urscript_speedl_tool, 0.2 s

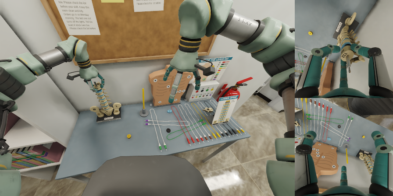R 126 251 325, 0 100 0, -100 0 -2, 142, tips 0 -82 147, 71 41 147, -71 41 147. L -319 380 486, -1 100 4, -94 -2 34, 36, tips 0 28 147, 16 -9 143, -26 -16 147. Base. Camera 1470, 0 69 72, 100 0 0

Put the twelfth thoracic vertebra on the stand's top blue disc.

speedl(in_tool([0.000, 0.000, 0.000, 0.00, 0.00, 0.00]), a=5) # right
rq_move(0) # right
set_thumb([0.000, 0.000, 0.000]) # right
set_index([0.000, 0.000, 0.000]) # right
set_middle([0.000, 0.000, 0.000]) # right
speedl(in_tool([0.001, -0.004, 0.009, 0.00, 0.00, 0.00]), a=5) # left
rq_move(218) # left
set_thumb([0.000, -0.009, -0.005]) # left
set_index([-0.008, 0.008, 0.000]) # left
set_middle([0.014, 0.011, -0.005]) # left
set_base([0.000, 0.000, 0.00])
